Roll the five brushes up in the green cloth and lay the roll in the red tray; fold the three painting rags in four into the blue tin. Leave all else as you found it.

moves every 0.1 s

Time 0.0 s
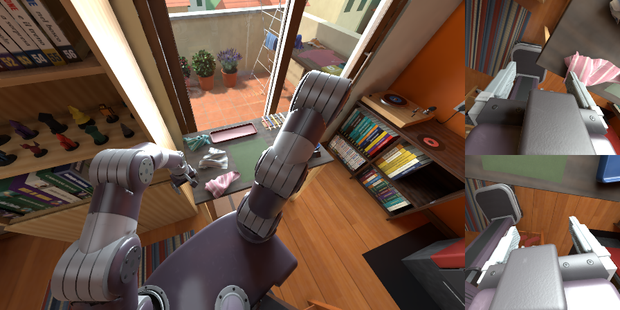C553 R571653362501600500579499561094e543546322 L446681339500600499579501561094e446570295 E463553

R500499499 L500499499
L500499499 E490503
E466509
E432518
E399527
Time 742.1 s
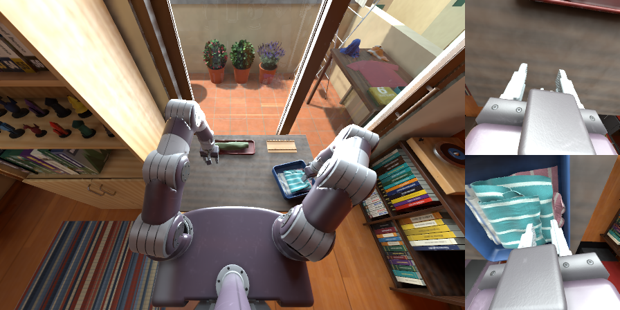C557 R610712348501600500597499525030e591592323 L470702369500600500600500492055e465582339 E500557

R496486498
R494483498
R491481497
R489480496
R488480496
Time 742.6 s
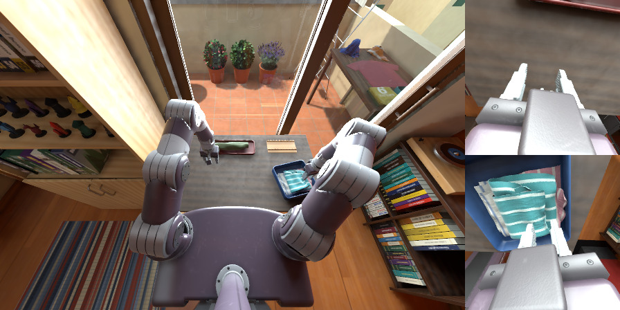C557 R607703347501600500597499525030e588584321 L470702369500600499600500492055e465582339 E500557

R488481496
R490484497
R493488498
R495493498
hold
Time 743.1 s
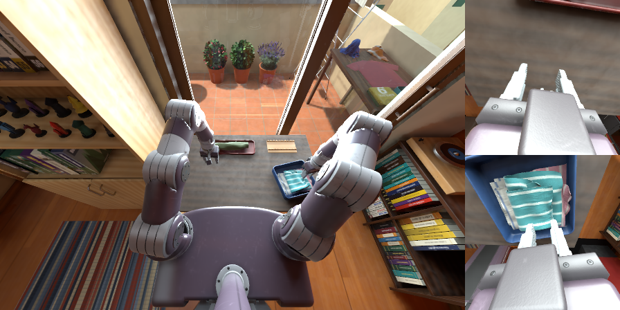C557 R602696346500600500597500525030e585577319 L470702369500600499600500492055e465582339 E500557

hold
hold
R499500506500500500540
R498501513500500500540
R497502516500500500540
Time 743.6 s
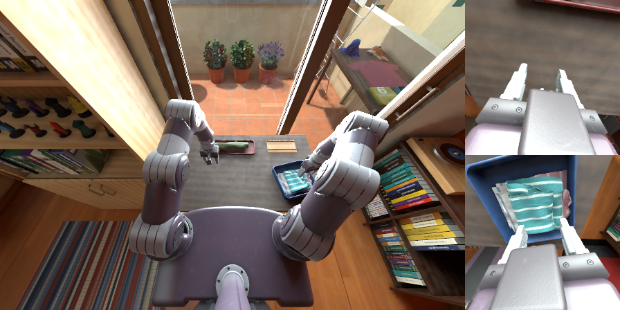C557 R602697350500600500597500525071e584578321 L470702370500600500600500492055e465582339 E500557

R497503516500500500522
R498503516
R498502515
R498502516
R497502516
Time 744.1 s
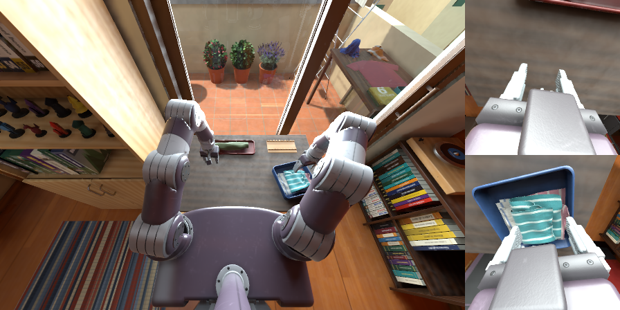C557 R601699358500600499597500525085e583583325 L470702369500600500600500492055e465582339 E500557

R497502514
R498502512
R498501509
R499500505
hold
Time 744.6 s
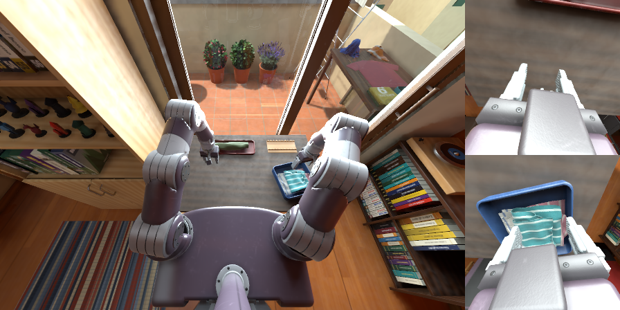C557 R600700364500600499597500525085e582586328 L470702369500600500600500492055e465582338 E500557

hold
hold
hold
R498499500500508500500
R498499501500517500500
R498500502500521500500
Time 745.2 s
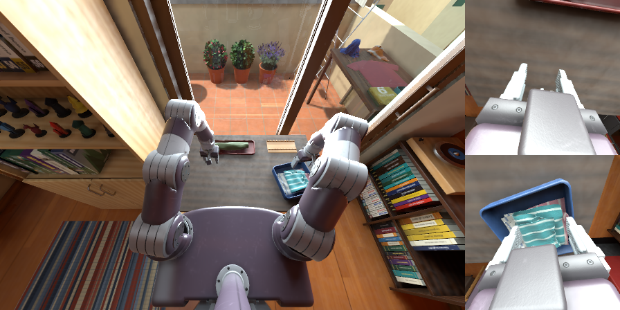C557 R600700364500600500600500510085e581586328 L470702369500600500600500492055e465582338 E500557

R499500502500520500500
R499500502500520500500
R499499502500520499500
R498499502500520499500
R498499502501520500500
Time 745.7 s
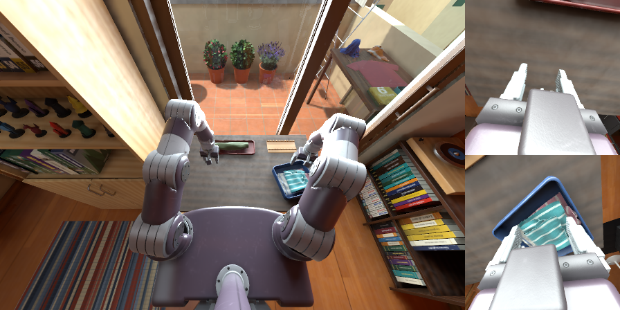C557 R600701366500600499596500473085e581587329 L470702369500600500600500492055e465582338 E500557

R498500501501521500500
R498500501500521500500
R498500502500520500500
R499499502500520500500
R499499502500520500500
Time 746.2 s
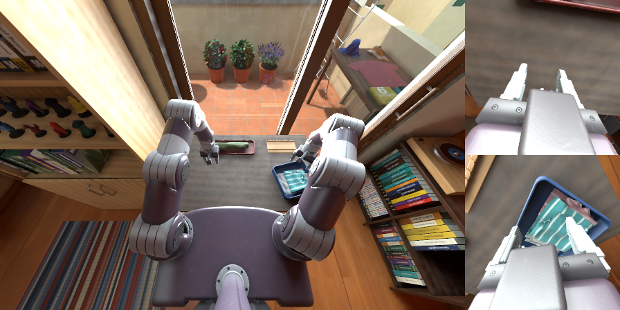C557 R600701367500600500579500439085e581588329 L470702369500600500600500492055e465582338 E500557

R498500502500519500500
R497500502500519500500
R497500501500519500500
R498500501500518499500
R498501501500517499500
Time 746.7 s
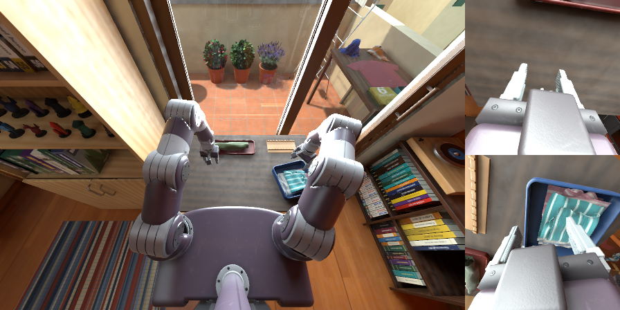C557 R599702368500600500554500416085e580589330 L470702369500600500600500492055e465582338 E500557

R498500502500517500500
R498500502500518500500
R498500502500518500500
R498500502500517500500
R497500502500517500500
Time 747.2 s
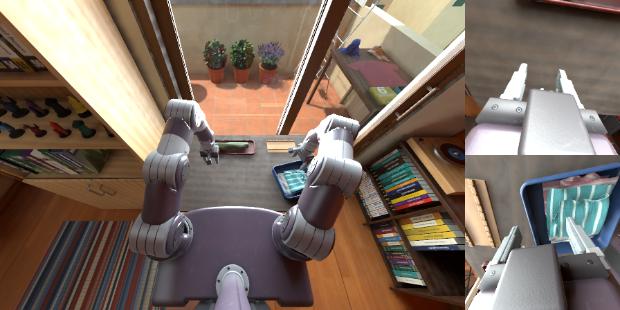C557 R598703370500600499525499403085e580590331 L470702369500600500600500492055e465582338 E500557

R497501501500518500500
R498500501500518500500
R498500502501518499500
R498500502501517499500
R497500502500517500500
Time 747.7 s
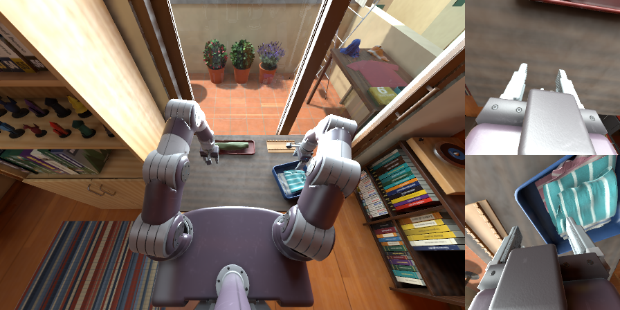C557 R597703371500600500492500400085e579591332 L470702369500600500600500492055e465582338 E500557

R497500502500518500500
R498501501500518500500
R498501501500518500500
R498500501500518500500
R497500501500517500500
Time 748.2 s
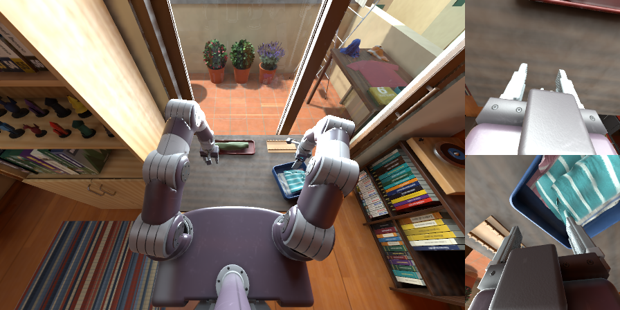C557 R596704372499600500460499408085e579593332 L470702369500600500600500492055e465582338 E500557

R497500501500517500500
R497500501500518499500
R497500501500518499500
R497500501500517500500
R497500502500517500500
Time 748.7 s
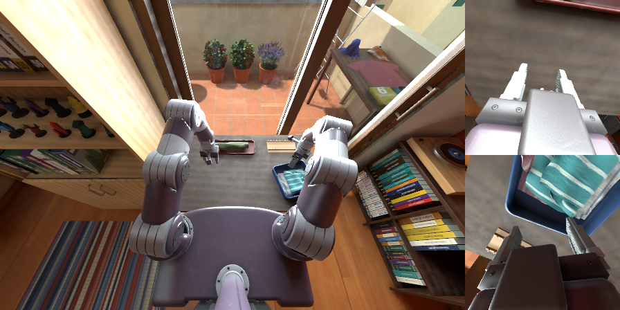C557 R595705373500600499433499426085e578593333 L470702369500600500600500492055e465582338 E500557

R497501502500518500500
R497501501501518500500
R497500501501517500500
R497499501500517500500
R497500501500518500500
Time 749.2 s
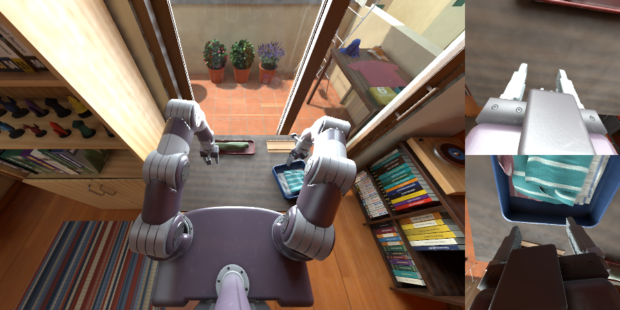C557 R594706375499600500413499451085e577594334 L470702369500600500600500492055e465582338 E500557

R498500501500518499500
R498500501500516499500
R498500501500514500500
R498500500500510500500
R499499500500505500500
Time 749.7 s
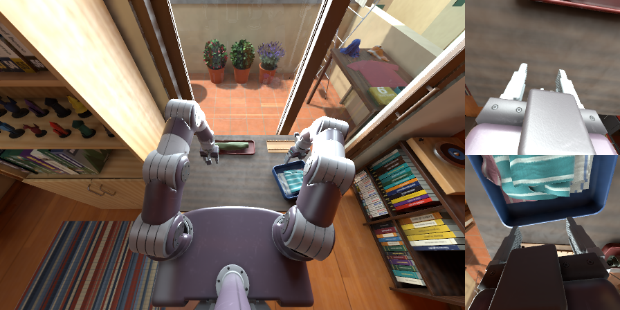C557 R593706375500600500403500474085e577595334 L470702369500600500600500492055e465582338 E500557

R499499500500502500500
hold
hold
hold
R501498496500493500460
R503498493500486500460
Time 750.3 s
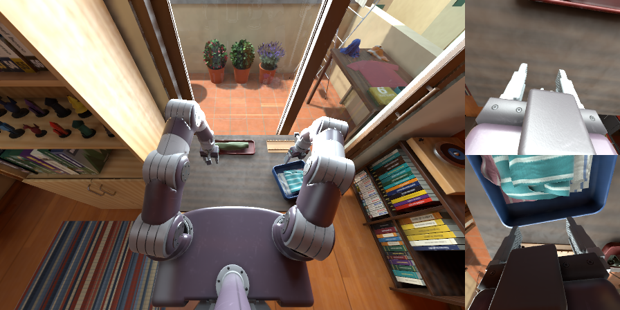C557 R593706375500600500404499472085e577595334 L470702369500600500600500492055e465582338 E500557

R504498492501483500460
R503499492501483500500
R503498492500483500500
R503498492500483500460
R503498493500483500489
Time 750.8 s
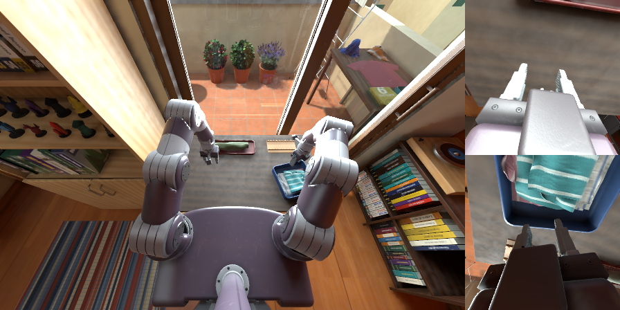C557 R596706372500600500417500444041e579593332 L470702369500600500600500492055e465582338 E500557

R503499493500483500500
R504498492500483500500
R504498492500483500500
R503498492500483500500
R503499492500483500500
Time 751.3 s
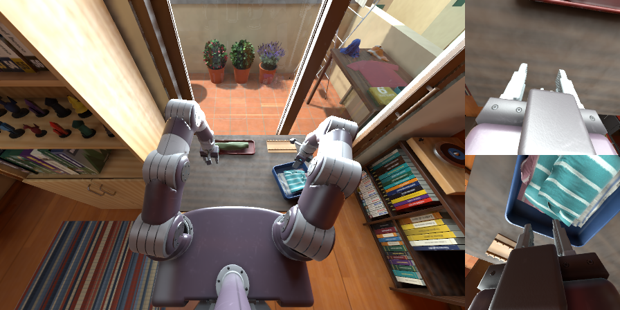C557 R598706368499600500439500421038e580592331 L470702369500600500600500492055e465582338 E500557

R503499493500484500500
R503499493501484500500
R503500494502484499500
R503502494502484499500
R502504494502484500500
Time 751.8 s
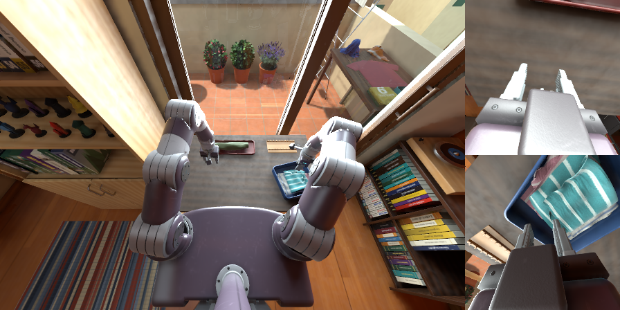C557 R600706365500600502465502406038e582591329 L470702369500600500600500492055e465582338 E500557

R502504494503484500500
R502504495504484500500
R502503495504484499500
R502504494503485499500
R502504494503485500500
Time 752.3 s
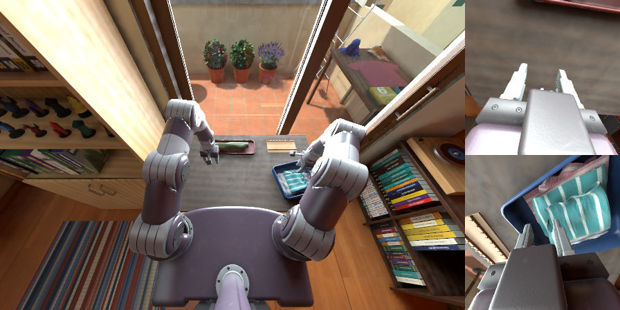C557 R601709363499600507493507400038e584592327 L470702369500600500600500492055e465582338 E500557

R502504495503484500500
R502504495503484500500
R502503495503485499500
R501503495503487499500
R501501497502491500500
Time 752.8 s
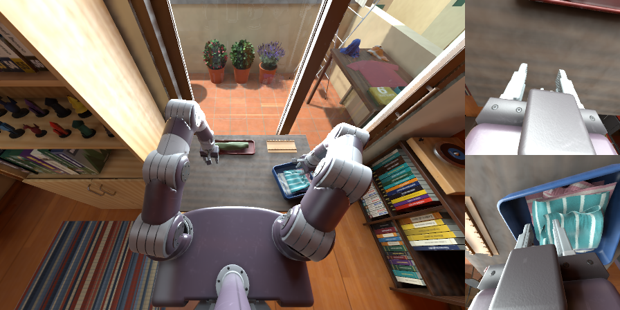C557 R603712361497599512520512403038e586594325 L470702369500600500600500492055e465582338 E500557

R500500498501495500500
hold
hold
R499503498
R499507498
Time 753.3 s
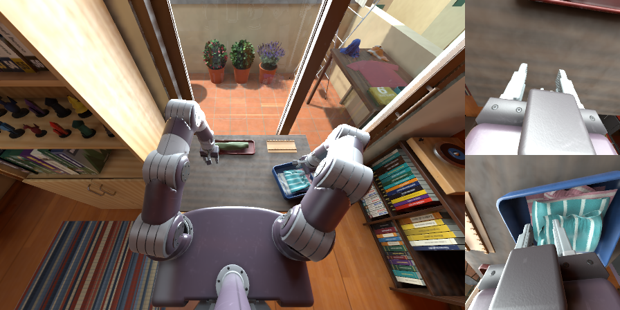C557 R603713360497599513525513404038e587595325 L470702369500600500600500492055e465582338 E500557

R499510498
R499509499
R499509499
R500508499
R500505498
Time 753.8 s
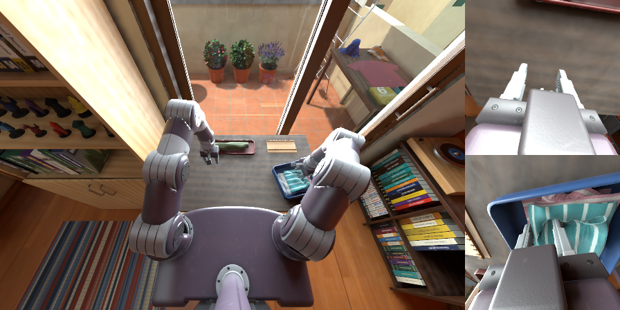C557 R603718360496599513525513404038e587600325 L470702369500600500600500492055e465582338 E500557

R499501499
hold
R499499499
hold
R499499499501500500497
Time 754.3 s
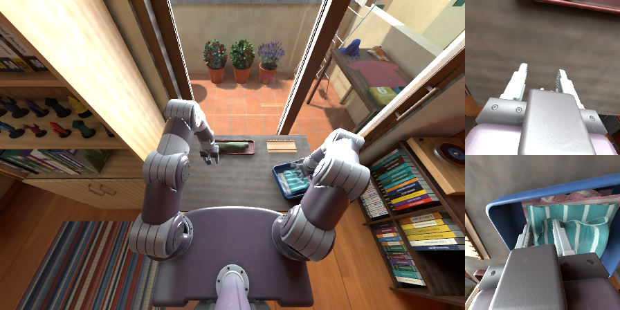C557 R603719360497599513525513404038e587600325 L470702369500600500600500492055e465582338 E500557

R498498498
R498497498500500500497
R498497498
R499498498500500500497
hold
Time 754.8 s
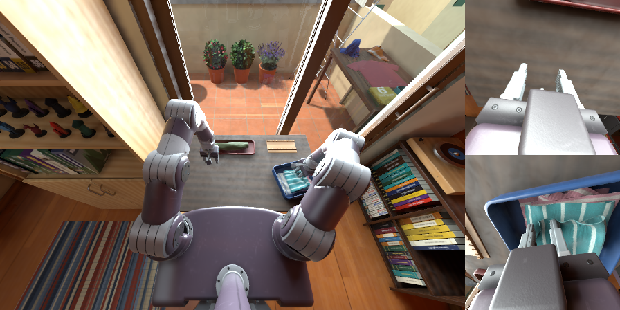C557 R603718359496599513525514404029e587599325 L470702369500600500600500492055e465582338 E500557

R499499499500500500497
R499499499
R499499498500500500497
hold
R499499498500500500497
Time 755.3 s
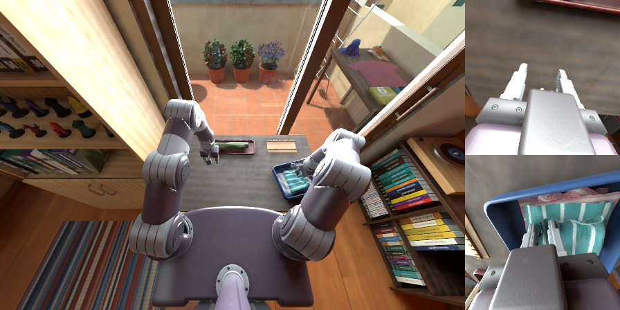C557 R603718359496599513525513404020e587599325 L470702369500600500600500492055e465582338 E500557

hold
R500499498500500500497
hold
R499498499501500500497
hold
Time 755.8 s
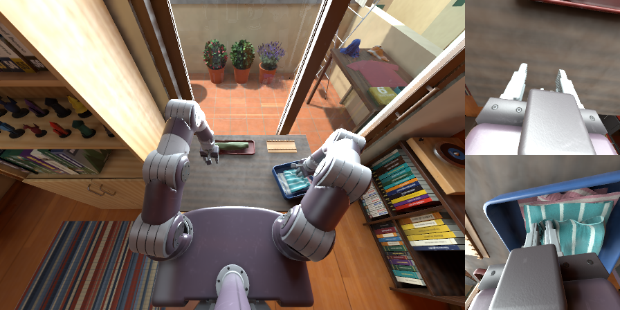C557 R603718359496599513525514404014e588599324 L470702369500600500600500492055e465582338 E500557

R499499499500500500497
hold
R499499499500500500497
hold
R499499499500500499497
